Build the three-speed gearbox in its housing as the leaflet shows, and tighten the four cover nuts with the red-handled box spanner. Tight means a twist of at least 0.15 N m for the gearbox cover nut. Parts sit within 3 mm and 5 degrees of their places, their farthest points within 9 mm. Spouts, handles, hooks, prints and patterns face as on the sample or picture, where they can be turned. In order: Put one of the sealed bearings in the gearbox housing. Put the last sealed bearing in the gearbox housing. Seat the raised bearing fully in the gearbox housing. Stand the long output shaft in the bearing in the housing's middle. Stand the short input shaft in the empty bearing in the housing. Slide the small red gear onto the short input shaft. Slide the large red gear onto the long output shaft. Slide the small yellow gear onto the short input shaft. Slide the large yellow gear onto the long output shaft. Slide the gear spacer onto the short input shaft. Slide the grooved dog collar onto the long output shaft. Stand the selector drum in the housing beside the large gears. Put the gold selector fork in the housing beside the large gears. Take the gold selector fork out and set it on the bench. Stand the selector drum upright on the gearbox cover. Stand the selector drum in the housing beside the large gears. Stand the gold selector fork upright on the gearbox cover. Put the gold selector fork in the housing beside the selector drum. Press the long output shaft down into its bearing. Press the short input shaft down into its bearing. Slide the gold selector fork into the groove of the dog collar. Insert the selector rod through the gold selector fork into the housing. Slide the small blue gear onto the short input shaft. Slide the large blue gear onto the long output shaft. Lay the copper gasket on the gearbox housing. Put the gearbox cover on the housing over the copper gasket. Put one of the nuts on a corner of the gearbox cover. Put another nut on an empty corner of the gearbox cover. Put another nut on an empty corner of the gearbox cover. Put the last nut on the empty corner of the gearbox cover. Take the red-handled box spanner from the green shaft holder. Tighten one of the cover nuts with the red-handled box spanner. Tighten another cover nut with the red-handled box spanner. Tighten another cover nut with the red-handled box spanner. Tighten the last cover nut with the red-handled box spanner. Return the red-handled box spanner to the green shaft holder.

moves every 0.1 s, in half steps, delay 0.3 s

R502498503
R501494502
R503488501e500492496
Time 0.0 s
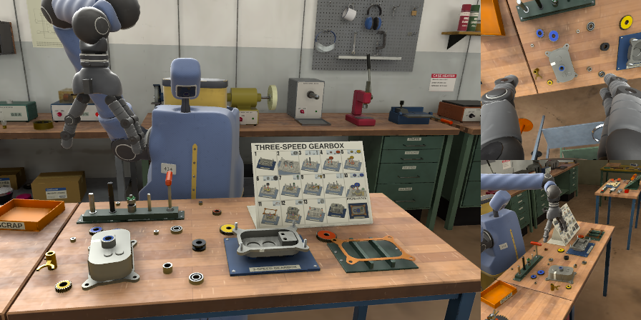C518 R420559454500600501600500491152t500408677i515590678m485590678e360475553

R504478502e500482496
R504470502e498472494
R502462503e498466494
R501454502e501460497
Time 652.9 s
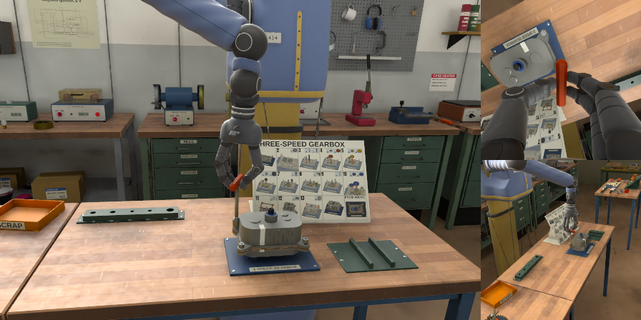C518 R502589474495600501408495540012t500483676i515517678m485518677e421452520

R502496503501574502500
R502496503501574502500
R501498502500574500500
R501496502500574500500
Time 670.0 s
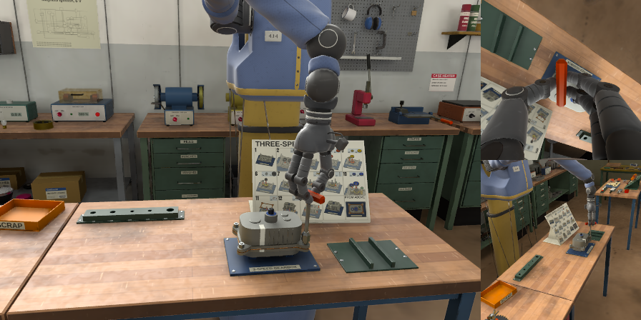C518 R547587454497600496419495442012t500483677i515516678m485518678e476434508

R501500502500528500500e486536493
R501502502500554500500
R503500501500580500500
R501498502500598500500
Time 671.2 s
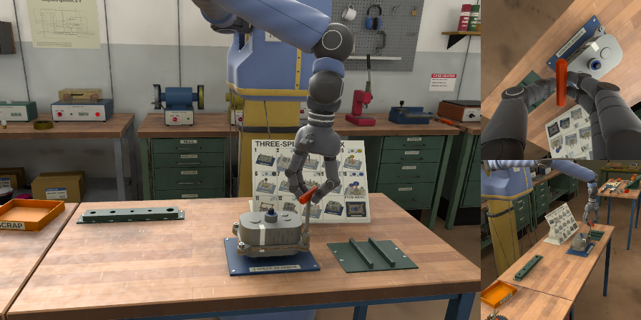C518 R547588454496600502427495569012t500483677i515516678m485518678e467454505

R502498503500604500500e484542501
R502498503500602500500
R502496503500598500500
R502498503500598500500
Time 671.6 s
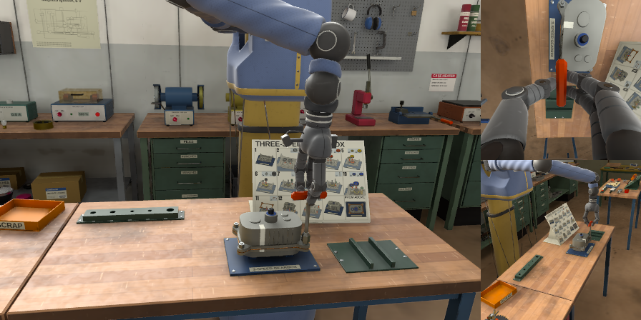C518 R547588454499600505495495600012t500483677i515516678m485518678e462463505

R501498502501598502500
R502498503500598500500e485532503
R502496503500598500500
R500496504500598500500
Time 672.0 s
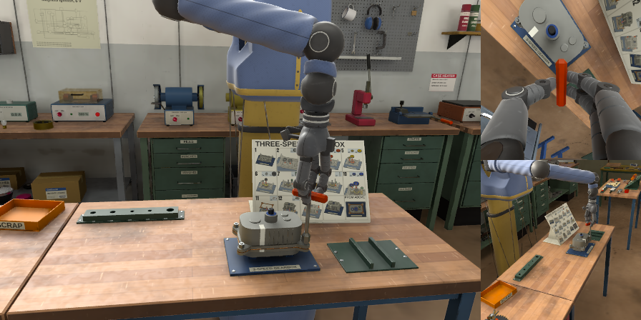C518 R547588454502600505565495576012t500483677i515516678m485518678e457471505

R501498502500596500500
R502498503500596500500e487526506
R502496503500594500500
R502496503500594500500
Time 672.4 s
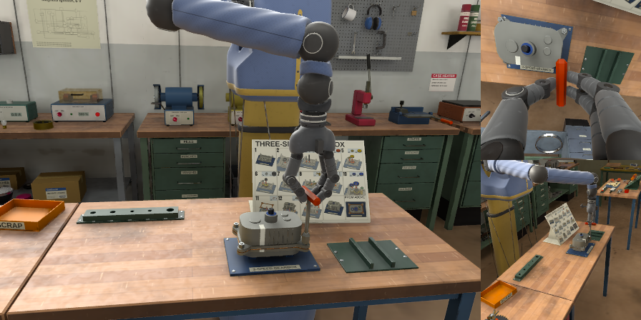C518 R547588454505600503599495513012t500483677i515516678m485518678e453477506

R502496503500594500500
R502496503498594501500
R502498503498594501500e507522500
R502498503500588500500e509510499
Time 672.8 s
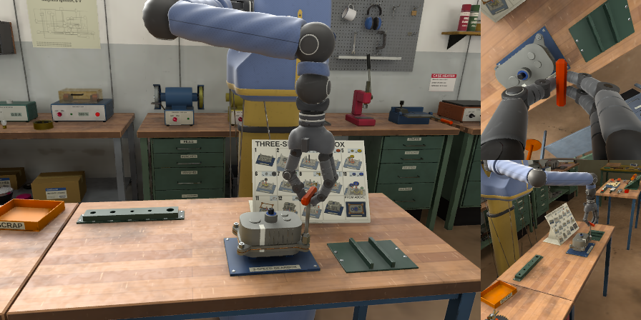C518 R547588454505600500583495445012t500483677i515516678m485518678e450483507

R502498503500570500500e511486495
R502498503498546501500e510466493
R501496502498522501500
hold
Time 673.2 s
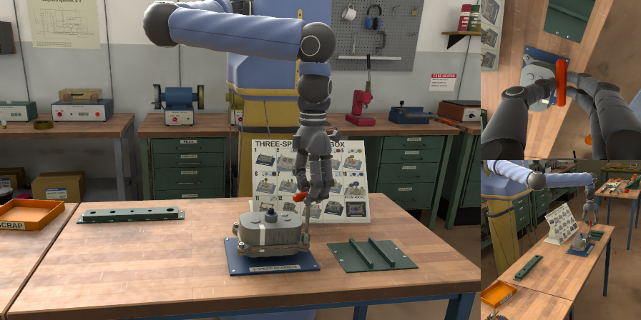C518 R547588454503600497529496405012t500483677i515516678m485518678e451487508

hold
R502486503500492500500e505476497
R502478503500482500500e505470497
R504478502500468500500e503476498
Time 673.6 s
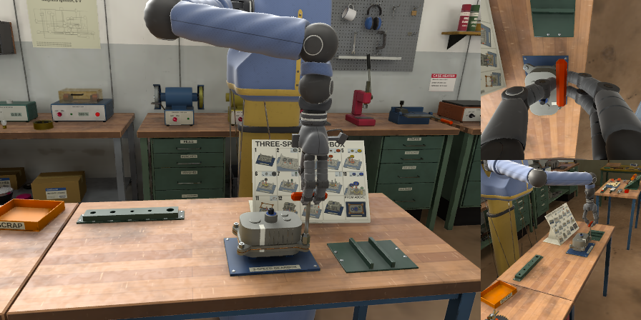C518 R547588454502600496508495400012t500483677i515516678m485518678e451482507

R503492505500452500500e502488499
R502498503500432500500e498486501
R500494500500416500500
R501498502500406500500
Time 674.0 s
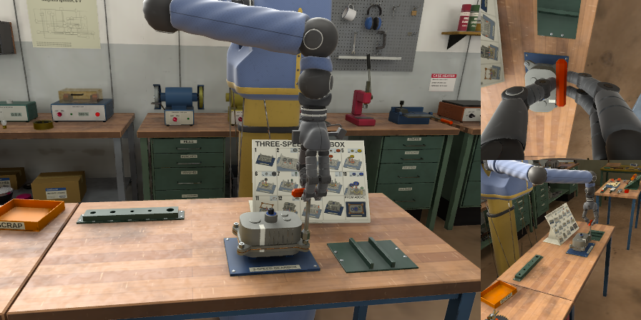C518 R547585454503600496521496402012t500483677i515516678m485518678e451477507

R503494501500406500500
R502496503500406500500e512476497
R502496503500406500500
R504496502500406500500e518470495
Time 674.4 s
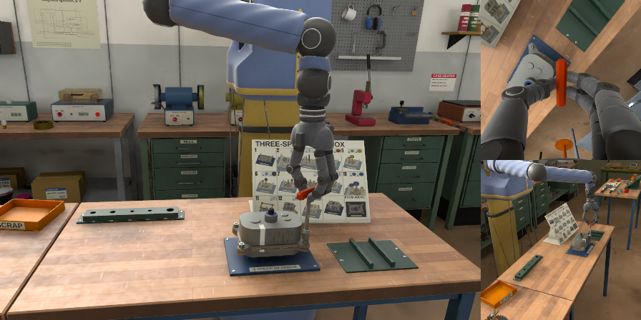C518 R547586454505600498573495431012t500483677i515516678m485518678e451473507

R503496501500404500500
R503496501500404500500
R501496502500400500500e528468496
R502496503500400500500
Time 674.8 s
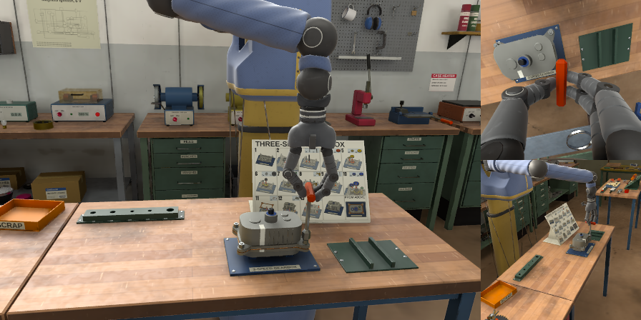C518 R548586454505600502600495495012t500483677i515516678m485518678e454466506

R504494502500402500500
R504496502500400500500e537464498
R504496502499398498500
R501496502498398501500
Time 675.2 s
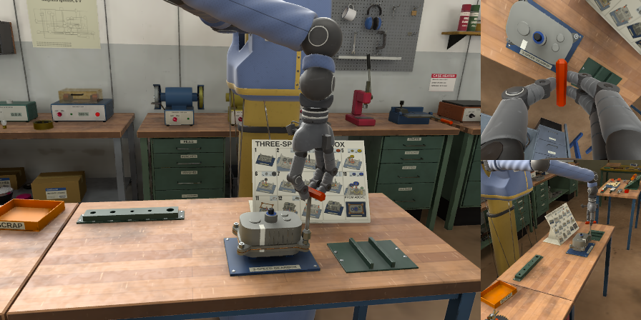C518 R547586454503600505577494563012t500483677i515516678m485518678e459459505

R502496503498396501500e540462500
R504494502500396500500
R502494503500396500500e540460503
R502496503500392500500
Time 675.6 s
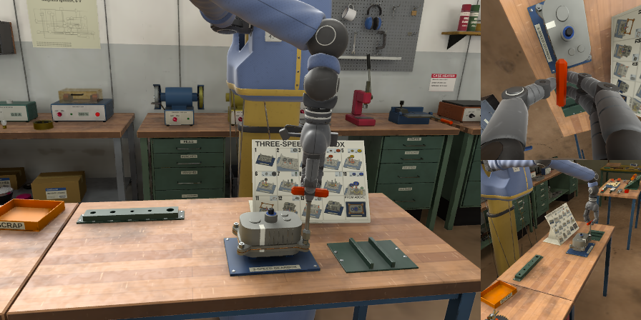C518 R547586454499600506513494599012t500483677i515516678m485518678e466451505

R502496503500392500500
R502496503500394500500e536460508
R502494503499394498500
R502496503499392498500
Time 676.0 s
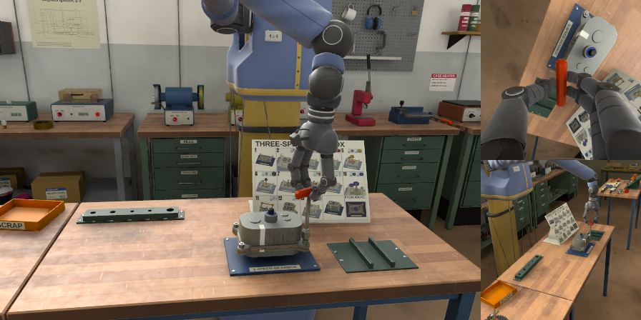C518 R548585454496600504438495578012t500483677i515516678m485518678e474440506

R502496503498392501500e536458512
R502496503498392501500
R502496503500402500500
R502498503500428500500e492506498
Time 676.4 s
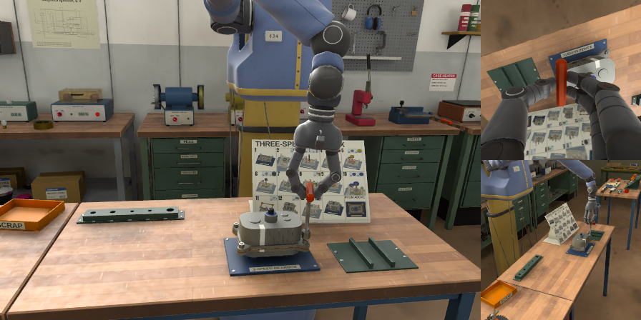C518 R548586454495600500401496510012t500483677i515516678m485518678e481431508

R501500502500456500500e470530491
R498508501500480500500e474536489
R501510502e486532490
Re496520493
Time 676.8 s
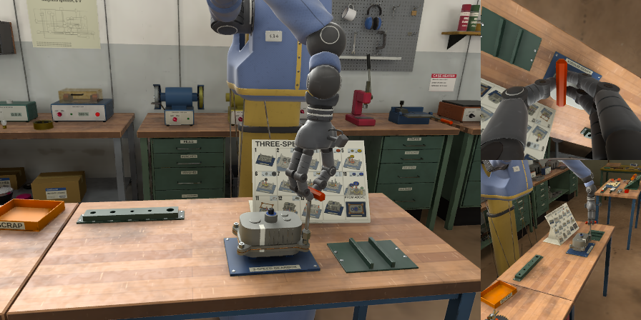C518 R548585454497600496418495443012t500483677i515516678m485518678e485424510

R505498504
hold
hold
R501498502500526500500e483530492
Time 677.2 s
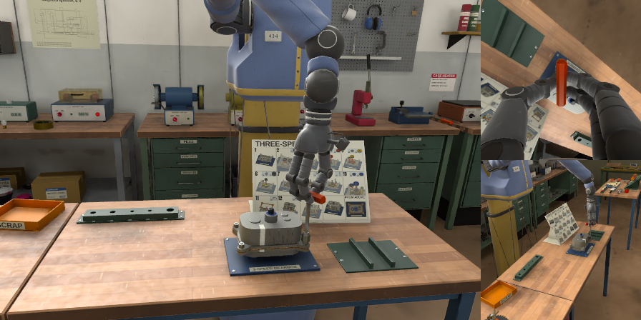C518 R547588454497600496423495436012t500483677i515516678m485518678e481429509

R500500500500554500500
R498502501500578500500
R504500502500596500500
R502500503500606500500
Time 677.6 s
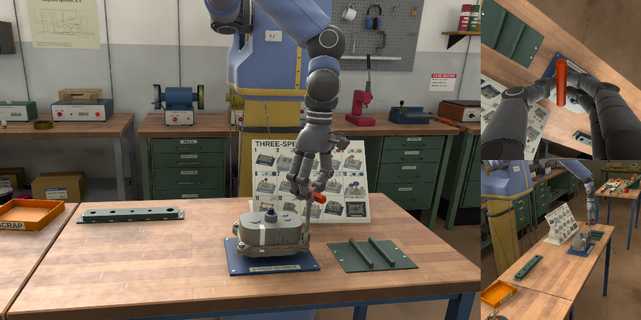C518 R548587454497600496419495442012t500483677i515516678m485518678e480431508

R502498503500608500500
R501496502500608500500e485552491
R501498502500606500500
R502498503500608500500
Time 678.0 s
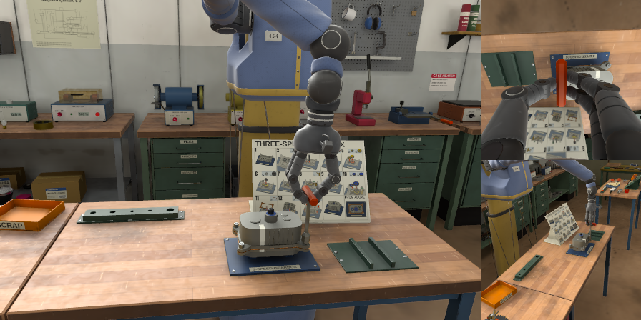C518 R548588454496600499400496506012t500483677i515516678m485518678e474440506

R501498502501608502500e485546495
R501498502501606502500
R502496503501604502500
R502498503500602500500
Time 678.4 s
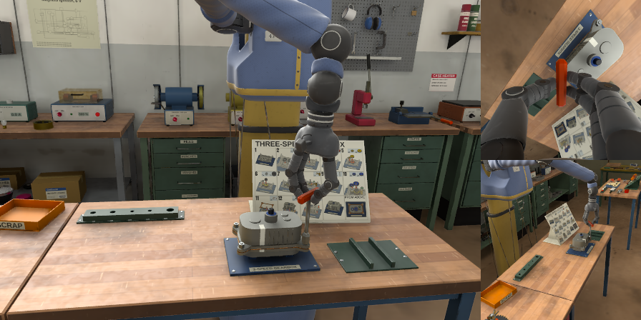C518 R548588454497600503435496576012t500483677i515516678m485518678e468451505

R501498502500600500500
R500498504500604500500e479544501
R500498504500602500500
R502496503500598500500
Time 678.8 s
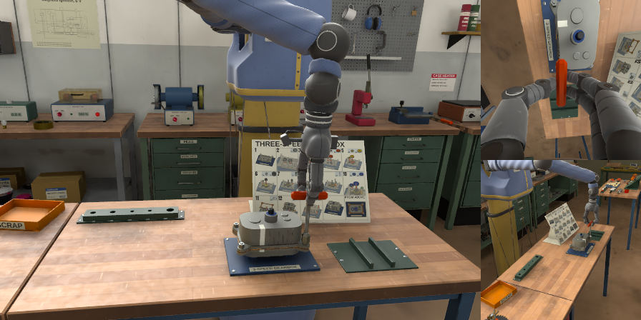C518 R548588454499600505507495600012t500483677i515516678m485518678e463460505

R502498503500596500500e481538503
R501498502500598500500
R502498503502598499500
R502498503502600499500e487534501
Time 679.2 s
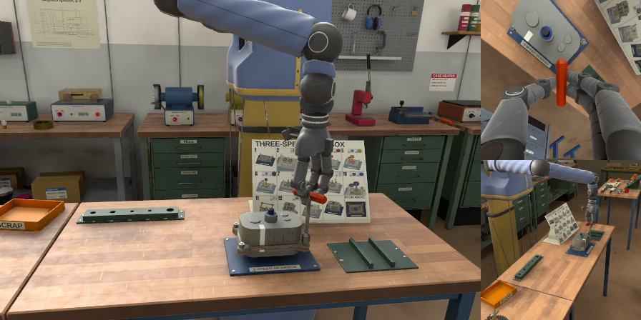C518 R548588454503600505574495567012t500483677i515516678m485518678e457468505

R501498502500598500500
R502496503500596500500
R502496503500596500500
R502496503500596500500e497526502
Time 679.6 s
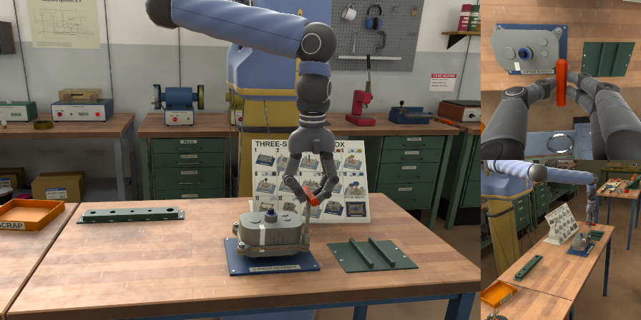C518 R547588454506600502600494499012t500483677i515516678m485518678e452475506

R502496503500594500500
R502496503500594500500
R502498503500584500500e511512498
R502498503500568500500e511478495
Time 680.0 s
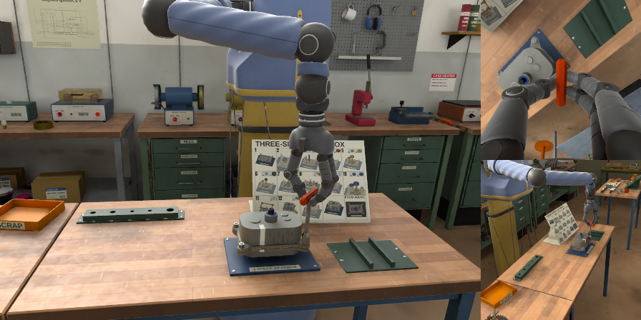C518 R548588454506600499575495434012t500483677i515516678m485518678e450481507

R502496503498546501500e513468494
R502496503498522501500
hold
hold
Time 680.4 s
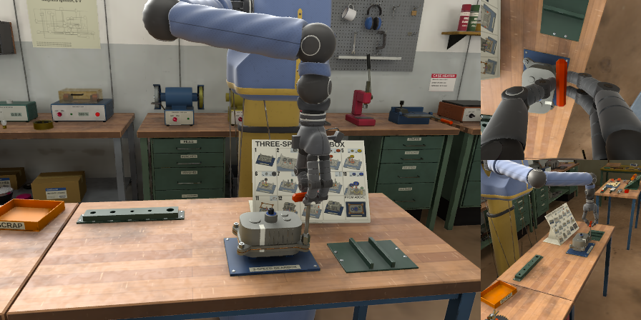C518 R548588454504600496523496403012t500483677i515516678m485518678e451481507

hold
R502496503500526500500e511474495
R504496502501548502500e523450492
R504494502500544500500e516464495
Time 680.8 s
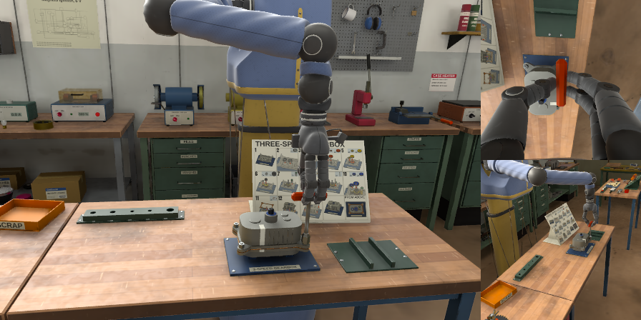C518 R547588454503600496513495401012t500483677i515516678m485518678e451479507

R502494503500528500500
hold
R499498503500504500500
R501496502
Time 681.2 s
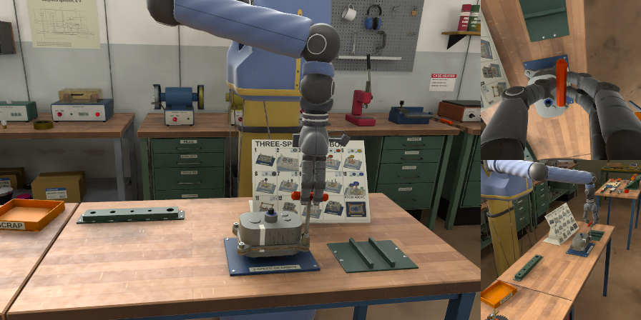C518 R548588454501600496489496401012t500483677i515516678m485518678e454473506

hold
hold
hold
R502488503499492503500
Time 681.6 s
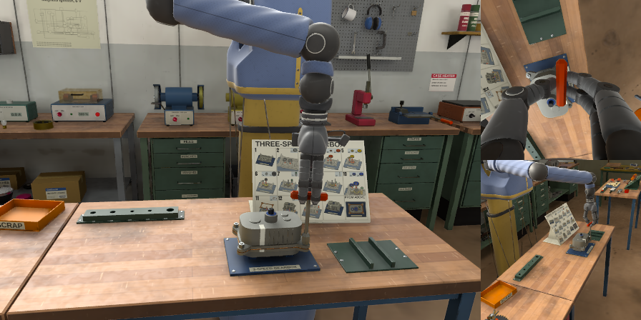C518 R547588454502600496482496402012t500483677i515516678m485518678e453473506

R502482503499482503500
R504484502500468500500e503474498
R502492503500452500500e506454498
R501492502500430500500e509454499
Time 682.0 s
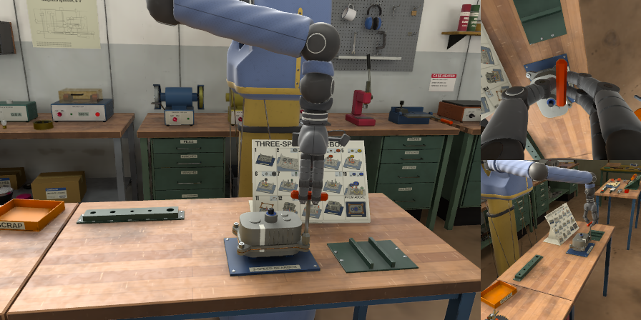C518 R547588454501600496485496401012t500483677i515516678m485518678e454472506

R501494502500412500500e507466500
R501498502500404500500
R501496502500402500500e512472500
R501496502500404500500
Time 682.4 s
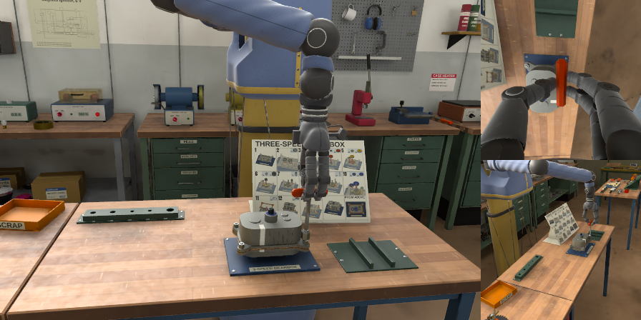C518 R548586454502600496521496402012t500483677i515516678m485518678e455463506

R503494501500410500500e509488499
R504496502500416500500
R502498503500414500500
R501496502500408500500e529472498
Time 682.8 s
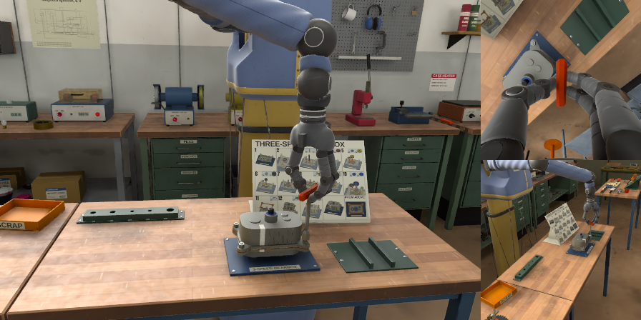C518 R547586454505600499580495441012t500483677i515516678m485518678e456457506

R503494501500404500500
R504496502500402500500e541466497
R504496502500398500500
R504496502500396500500
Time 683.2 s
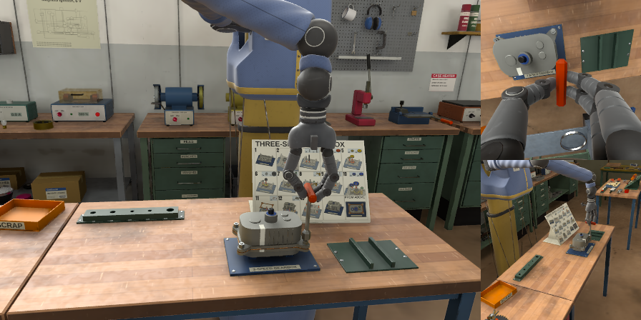C518 R547586454505600502600495503012t500483677i515516678m485518678e459452506

R501496502500396500500e553462501
R501496502498394501500
R504494502498394501500
R505494504500392500500e558462505
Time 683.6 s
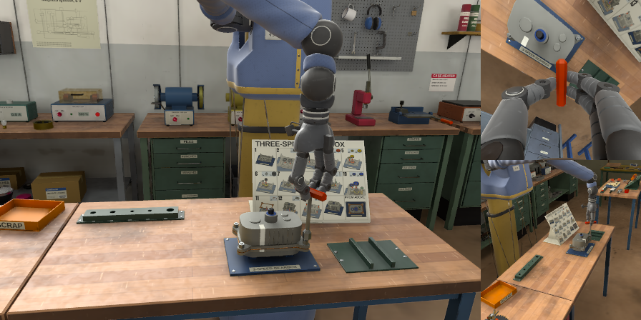C518 R548586454503600505571494570012t500483677i515516678m485518678e467444506

R504496502500394500500
R502496503500392500500
R502496503500394500500e557464511
R502494503500400500500
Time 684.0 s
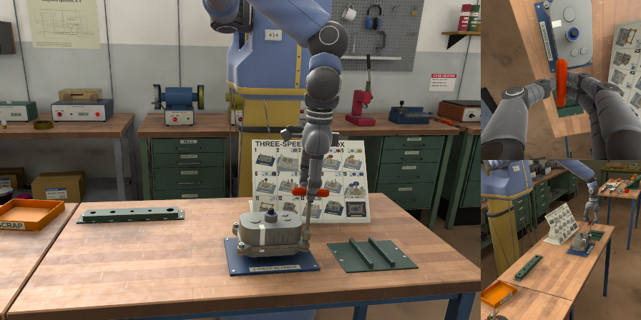C518 R548586454498600506500494600012t500483677i515516678m485518678e479434507

R502494503498400501500e539478508
R502498503500400500500e516494502
R501498502500402500500e502502499
R501498502500402500500e497502499
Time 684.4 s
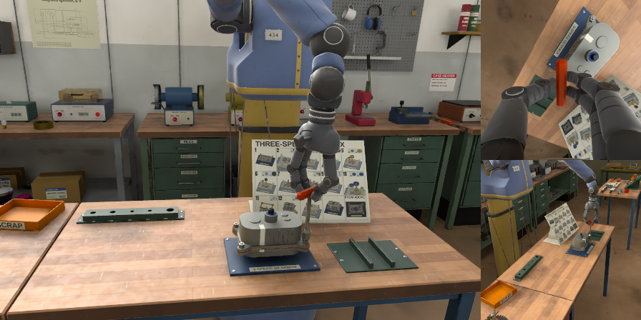C518 R548586454495600503429494570012t500483677i515516678m485518678e490424510

R502496503500402500500e494504499
R502496503500420500500e485512495
R502498503500442500500e472526490
R500504504500466500500e471534488
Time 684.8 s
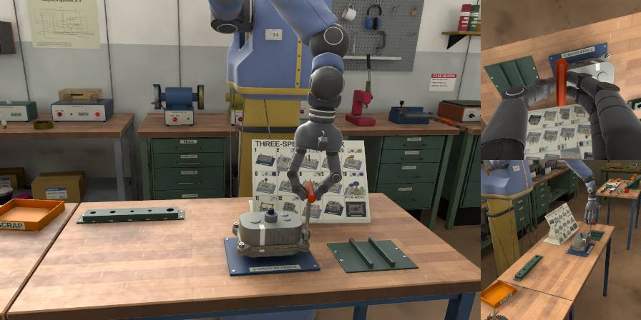C518 R548586454495600499400495503012t500483677i515516678m485518678e491422511

R501510502e481534489
R504510502e492528491
hold
R502496503
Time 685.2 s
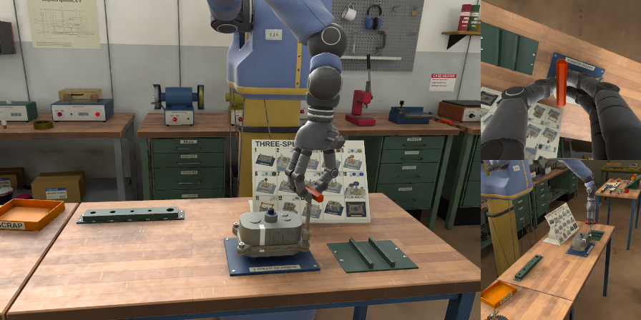C518 R547586454496600497409495459012t500483677i515516678m485518678e486424510

hold
hold
R501498502500516500500e486526493
R501498502500542500500
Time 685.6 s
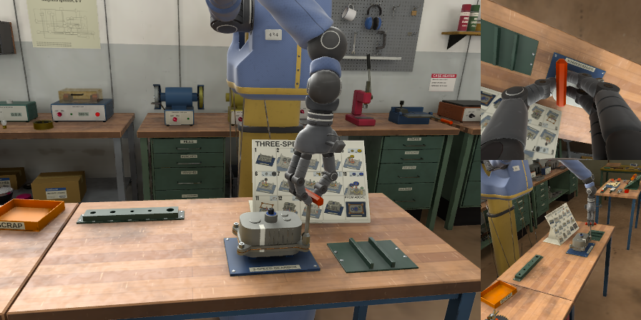C518 R548588454496600497409495458012t500483677i515516678m485518678e485427509

R501500502500572500500
R501500502498596501500
R501498502498606501500
R502498503500606500500
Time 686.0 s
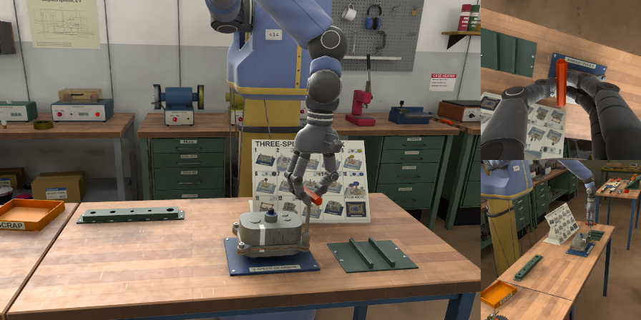C518 R548588454496600498404496472012t500483677i515516678m485518678e482430508

R501498502500606500500
R501498502500608500500e480552491
R502498503500606500500
R502498503500608500500
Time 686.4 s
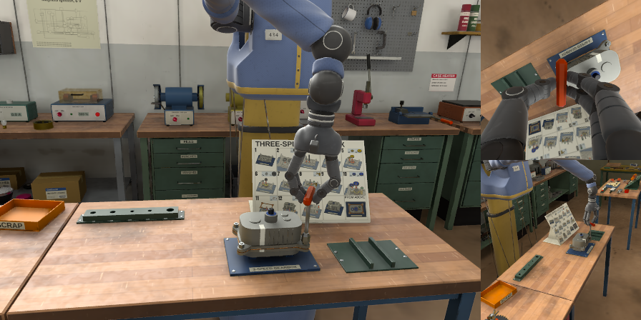C518 R547588454495600501411495545012t500483677i515516678m485518678e475440506

R502498503500606500500
R501498502500606500500e479548497
R501498502500602500500
R501496502500602500500
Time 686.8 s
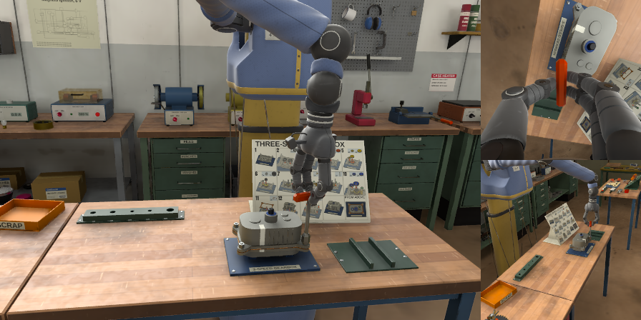C518 R548588454497600504471495595012t500483677i515516678m485518678e469450505

R500498504500602500500
R501498502500602500500e475542502
R502498503500600500500
R502496503500598500500
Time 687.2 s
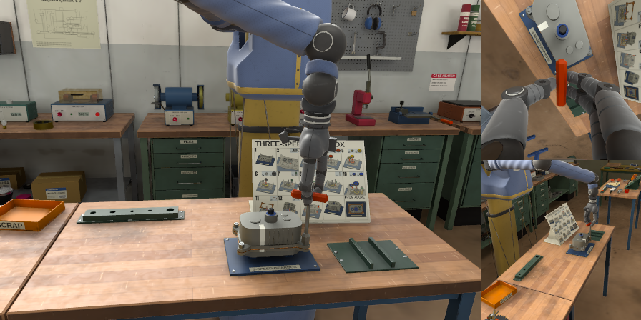C518 R548588454501600505546495589012t500483677i515516678m485518678e462460505

R500498504500598500500
R502498503500598500500
R502496503500598500500e488530503
R502498503500598500500
